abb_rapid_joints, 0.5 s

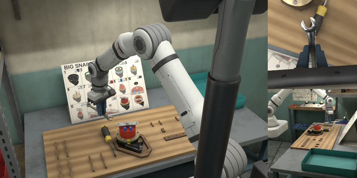R joints -20 41 88 -1 50 -6, 633 206 990, 3 0 -100, -45 89 -1, 13. Torso joints 565. Base. Camera -400 420 1704, 82 -29 -50, -34 -94 -1
MoveAbsJ [-20.0,40.6,87.9,-0.8,49.8,-6.0], vmax, fine, tool0;
g_MoveTo 13.5;
Set_torso [565.4];
Set_base [0.0,0.0,0.0];

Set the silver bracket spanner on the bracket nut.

MoveAbsJ [-13.3,30.9,100.5,-2.5,46.6,33.8], vmax, fine, tool0;
g_MoveTo 0.0;
